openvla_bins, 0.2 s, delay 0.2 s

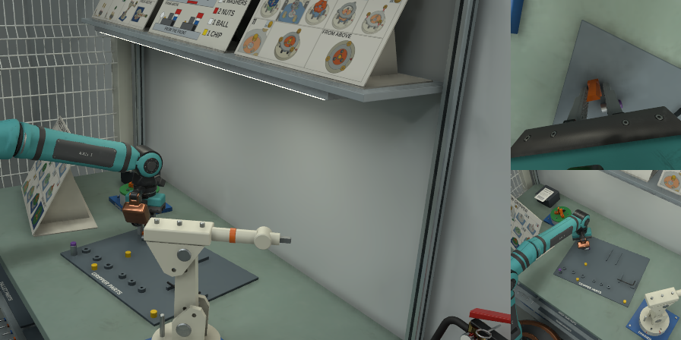R -334 186 1782, -4 94 32, 98 10 -15, 27. Base. Camera 797, 4 -94 -33

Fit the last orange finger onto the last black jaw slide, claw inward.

128 122 126 128 128 128 0 128 128 128
